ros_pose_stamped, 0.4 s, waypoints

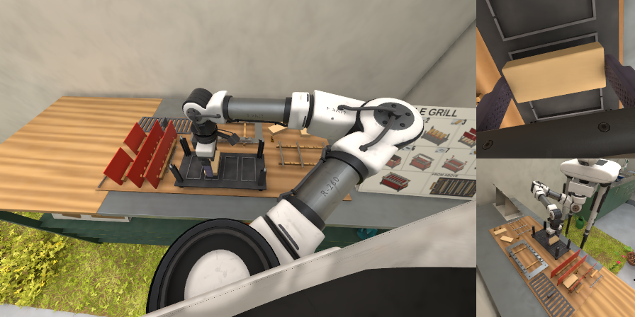R 587 -25 85, 1 0 -100, -95 32 -1, 98. Base. Head -16 53. Camera 241 -21 536, 58 -17 -80, -28 -96 0
pose: {position: {x: 0.5871, y: -0.0248, z: 0.0846}, orientation: {x: -0.584, y: 0.812, z: -0.005, w: 0.002}}
gripper: {position: 0.0975}
base: {forward: 0.0000, left: 0.0000, turn_left: 0.000}
head: {pan: -0.280, tilt: 0.921}

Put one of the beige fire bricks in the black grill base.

pose: {position: {x: 0.5867, y: -0.0234, z: 0.0663}, orientation: {x: -0.584, y: 0.812, z: -0.001, w: 0.000}}
gripper: {position: 0.0860}
base: {forward: -0.0001, left: 0.0000, turn_left: 0.000}
head: {pan: -0.278, tilt: 0.920}
